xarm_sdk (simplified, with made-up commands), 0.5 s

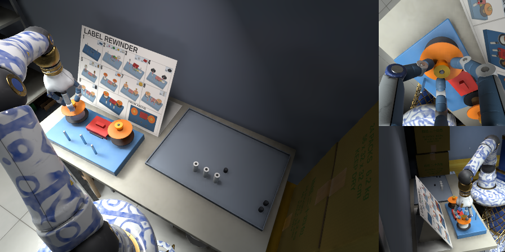R 516 280 119, 0 -1 -100, 11 -99 1, 33, tips 0 -23 146, 22 12 147, -22 10 146. Camera -12 -192 756, 61 5 -79, 12 -99 4
arm.set_servo_cartesian([516.3, 280.5, 118.8, 179.7, 0.0, 6.1])
arm.set_gripper_position(196)
arm.move_thumb(0.0, -23.3, 145.9)
arm.move_index(22.4, 11.7, 146.5)
arm.move_middle(-22.3, 10.3, 146.1)

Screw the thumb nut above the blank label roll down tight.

arm.set_servo_cartesian([516.1, 280.3, 119.2, 179.5, 0.2, 58.3])
arm.set_gripper_position(211)
arm.move_thumb(0.0, -25.1, 146.1)
arm.move_index(22.3, 12.2, 146.5)
arm.move_middle(-22.5, 12.1, 146.5)
